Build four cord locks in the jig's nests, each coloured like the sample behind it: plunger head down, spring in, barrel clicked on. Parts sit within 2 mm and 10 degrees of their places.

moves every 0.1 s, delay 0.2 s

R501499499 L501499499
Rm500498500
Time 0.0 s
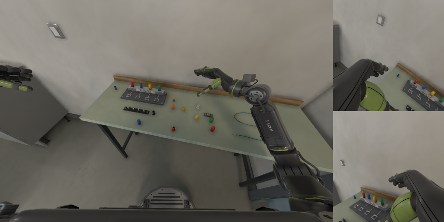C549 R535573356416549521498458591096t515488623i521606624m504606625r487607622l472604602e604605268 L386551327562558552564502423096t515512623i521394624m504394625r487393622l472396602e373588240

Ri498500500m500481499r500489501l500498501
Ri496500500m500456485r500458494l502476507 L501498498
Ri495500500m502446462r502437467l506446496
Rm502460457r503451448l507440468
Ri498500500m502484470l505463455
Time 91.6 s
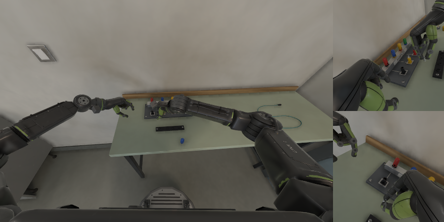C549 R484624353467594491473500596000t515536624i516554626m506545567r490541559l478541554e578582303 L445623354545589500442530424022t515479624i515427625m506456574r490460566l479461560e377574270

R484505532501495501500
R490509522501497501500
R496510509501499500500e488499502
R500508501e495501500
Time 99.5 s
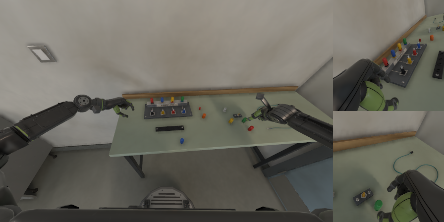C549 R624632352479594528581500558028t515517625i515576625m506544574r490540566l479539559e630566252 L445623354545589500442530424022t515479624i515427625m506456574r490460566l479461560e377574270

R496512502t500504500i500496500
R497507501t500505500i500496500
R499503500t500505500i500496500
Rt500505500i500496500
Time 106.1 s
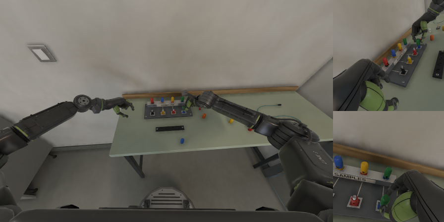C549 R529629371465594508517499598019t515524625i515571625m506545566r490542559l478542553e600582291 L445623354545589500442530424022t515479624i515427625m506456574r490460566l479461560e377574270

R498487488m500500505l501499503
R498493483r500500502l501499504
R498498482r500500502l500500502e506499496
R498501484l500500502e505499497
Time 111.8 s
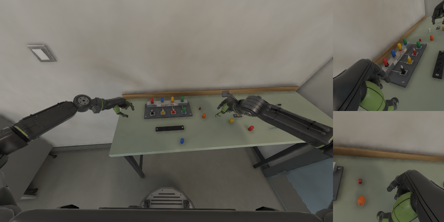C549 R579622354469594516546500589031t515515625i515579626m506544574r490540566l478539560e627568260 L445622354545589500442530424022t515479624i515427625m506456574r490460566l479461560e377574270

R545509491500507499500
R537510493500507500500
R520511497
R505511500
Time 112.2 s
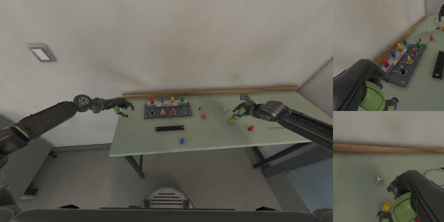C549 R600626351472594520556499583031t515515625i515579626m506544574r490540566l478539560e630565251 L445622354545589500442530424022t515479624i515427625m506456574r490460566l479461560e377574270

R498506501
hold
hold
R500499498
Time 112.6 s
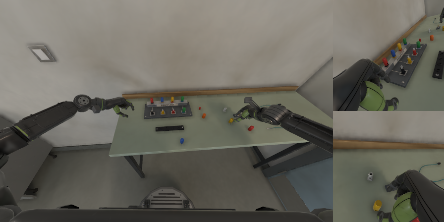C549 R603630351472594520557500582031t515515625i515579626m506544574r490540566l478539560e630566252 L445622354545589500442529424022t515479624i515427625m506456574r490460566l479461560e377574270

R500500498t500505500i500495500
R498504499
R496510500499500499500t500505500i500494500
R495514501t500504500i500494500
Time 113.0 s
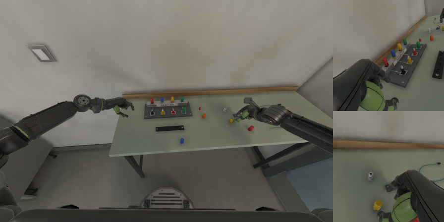C549 R603630351472594520558500582028t515518625i515576626m506544574r490540566l478539560e630566252 L445622354545589500442530424022t515479624i515427625m506456574r490460566l479461560e377574270

R495515502t500504500i500494500
R496512501t500504500i500494500e497505507
R497509500t500505500i500494500e498502506
Rt500505500i500494500
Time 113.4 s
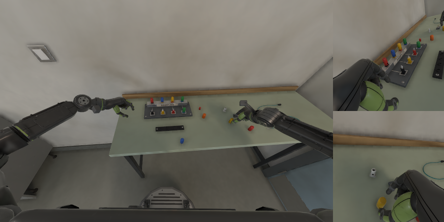C549 R601637352473594519558500582019t515523625i515569626m506544574r490540566l478539560e629569254 L445622354545589500442529424022t515479624i515427625m506456574r490460566l479461560e377574270

Rt499505500i500493500
R499499499t499505500i500493500
Rt500505500i501493500
R500499499t501503499i501496499
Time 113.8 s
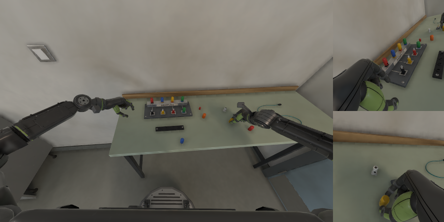C549 R601638352473594519558500582010t515528625i515562626m506544574r490540566l478539560e629569255 L445622354545589500442530424022t515479624i515427625m506456574r490460566l479461560e377574270

Rt501507498i501492497m500500498r500500498l501500498
Rt501508497m500500497r500500497l501500497
Rt500510497i501491497m500500497r500500497
Rm500500497r500500497l501500497
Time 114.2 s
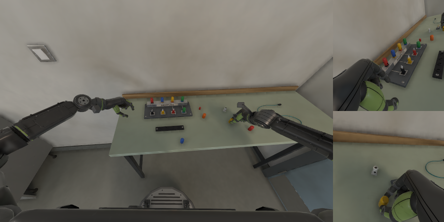C549 R601638352473594519558500582008t515529625i516559626m506544573r490540564l479539559e629569255 L445622354545589500442530424022t515479624i515427625m506456574r490460566l479461560e377574270

Rt500509498m500500497r500500497
hold
Rt501509498m500500497r500501497l500500498
R499499499
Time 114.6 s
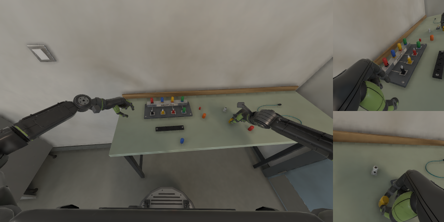C549 R601638352473594519558500582007t515529624i516559626m507544569r490540561l479539555e629569255 L445622354545589500442530424022t515479624i515427625m506456574r490460566l479461560e377574270

R498499499m500500497l500501498
hold
Rm500500498r500501499l500501499
hold
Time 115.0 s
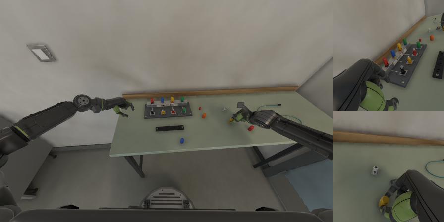C549 R600638352473594519558500582008t515529624i516559626m507544566r490541558l479540553e628569255 L445622354545589500442530424022t515479624i515427625m506456574r490460566l479461560e377574270

hold
R499491500
R497483500
R487474502500498500500
R475469504500496500500
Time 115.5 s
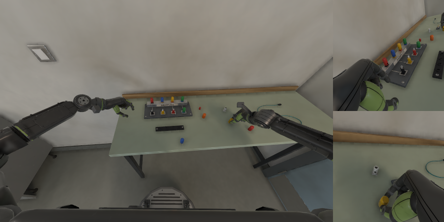C549 R600636353473594519558500582008t515529624i516559626m507544565r490542558l479540553e629568255 L445622354545589500442529424022t515479624i515427625m506456574r490460566l479461560e377574270

R464468506500495500500
R459470508500495500500
R455476509500495500500
R453482509500494500500
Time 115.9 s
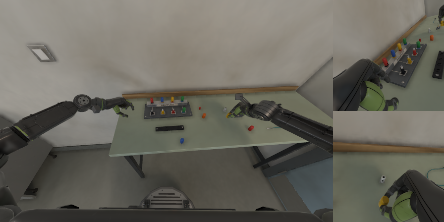C549 R588624355472594518553500585008t515529624i516559626m507544565r490542558l479540552e627568260 L445622354545589500442530424022t515479624i515427625m506456574r490460566l479461560e377574270

R451490509500493500500e484507530
R450495510500493500500e481507532
R450498510500493500500
R450499509500494500500
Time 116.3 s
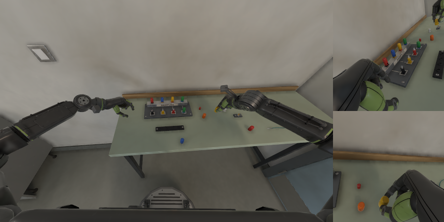C549 R568618359470594515544500590008t515529624i516559626m507544565r490542558l479540552e621571272 L445622354545589500442530424022t515479624i515427625m506456574r490460566l479461560e377574270

R450499509501494500500
R450499509501494500500
R451500509500493500500e470505529
R451501509500493500500e468503528
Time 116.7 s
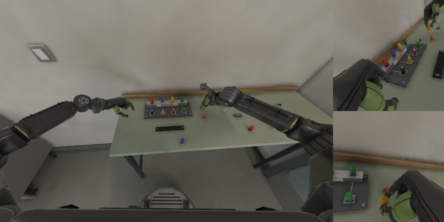C549 R546618363469594512536499593008t515529624i516559626m507544565r490542558l479540552e609576285 L445622354545589500442530424022t515479624i515427625m506456574r490460566l479461560e377574270

R450502510500494501500
R451504509500495501500
R457506508501496500500t502509498l500501500
R465508506501496500500
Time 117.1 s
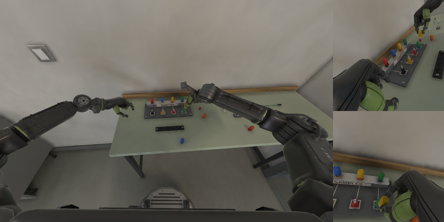C549 R524619368468594509527500596008t515529624i516559626m507544565r490542558l479540552e595579296 L445622354545589500442530424022t515479624i515427625m506456574r490460566l479461560e377574270

R480511503
R494511500
R501507498
hold
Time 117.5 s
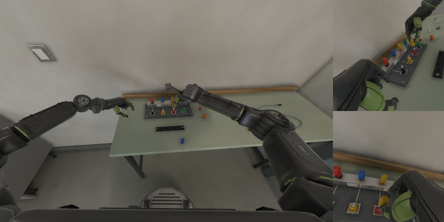C549 R511623370468594508522500598008t516529624i516559626m507544565r490542558l478541552e587582300 L446623354545589500443530424022t515479624i515427625m506456574r490460566l479461560e377574270

hold
hold
hold
hold
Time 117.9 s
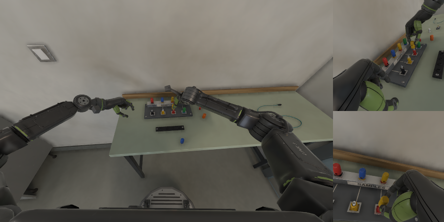C549 R511624370467594508522500597008t516529624i516559626m507544565r490542558l478541552e587582300 L445622354545589501442530424022t515479624i515427625m506456574r490460566l479461560e377574270

R502498499
hold
hold
hold
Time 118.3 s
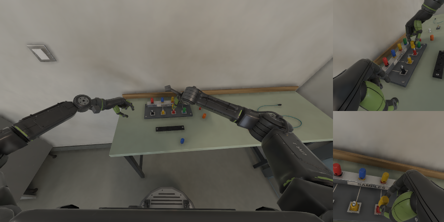C549 R511624370467594508522500597008t516529624i516559626m507544565r490542558l478541552e587582299 L445622354545589500442530424022t515479624i515427625m506456574r490460566l479461560e377574270

R502501499499500499500e499496502
R503504498497501499500
R503507498
R502509498
R501508499
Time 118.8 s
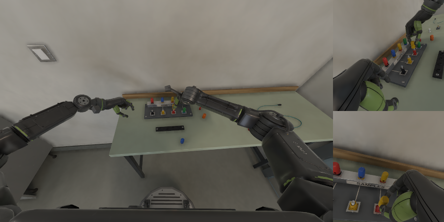C549 R512626370468595506523502597008t516529624i516559626m507544565r490542558l478541552e587582300 L445623354545589500442530424022t515479624i515427625m506456574r490460566l479461560e377574270

R500506499
R500504499
R501501499
hold
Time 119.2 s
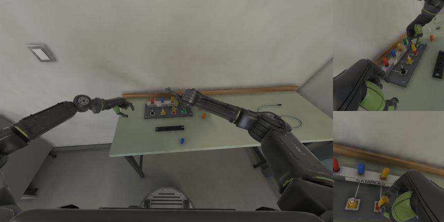C549 R512629370468595505523502597008t516529624i516559626m507544565r490542558l478541552e586583299 L445623354545589500442530424022t515479624i515427625m506456574r490460566l479461560e377574270

hold
R501500499t500505499i501496499
Rt499500500i500499500
R501500499t500498500i500502500
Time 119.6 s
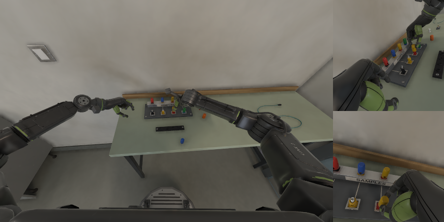C549 R512630370468595506523502597008t516529624i516559626m507544565r490542558l478541552e586583299 L445623354545589500442530424022t515479624i515427625m506456574r490460566l479461560e377574270

R501499499t500496500i499504500
R501494499t500490499i499513499m500500502r500500502l500500502
R501488498t500485499i499519499m500501504r500498503
R499484496t500491500i500514500m500500504r500497504l501497503
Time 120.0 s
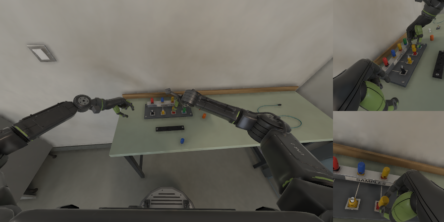C549 R512630370468595505523502597013t515526625i515562626m507544565r490542558l478541553e586583299 L445623354545589500442530424022t515479624i515427625m506456574r490460566l479461560e377574270

R497483493m500500506r500498504l501498503
R496487488r500500502l500500503
R496493483m500499504r500500502l500500503
R496498481r500500502
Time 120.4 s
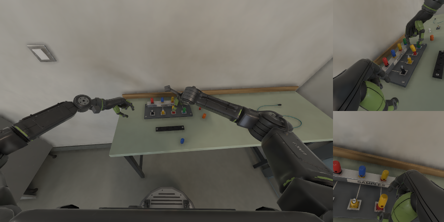C549 R511624368468595506523502597032t515515624i515579626m507544571r490539562l479539556e587581300 L445623354545589500442530424022t515479624i515427625m506456574r490460566l479461560e377574270

R497500483e503500499
R499500489r500501501l500500501
R501499496r500501501
hold
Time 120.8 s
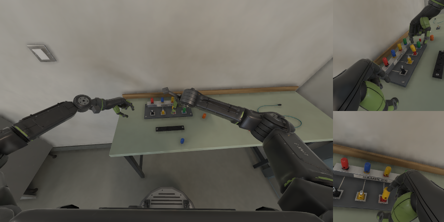C549 R509623361469595506523502597032t515515624i515579626m507543574r490539565l479539559e588581299 L445622354545589500442530424022t515479624i515427625m506456574r490460566l479461560e377574270

Rr500500501
R501500500
R500501504
R500503508
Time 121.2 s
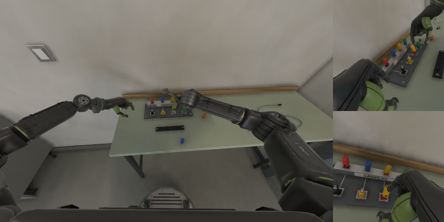C549 R509623361468595506523502597031t515515624i515579626m507543574r491540566l478539559e588581299 L445622354545589500442530424022t515479624i515427625m506456574r490460566l479461560e377574270

R501504506
R501504502
R501504497
R501504495i500499500
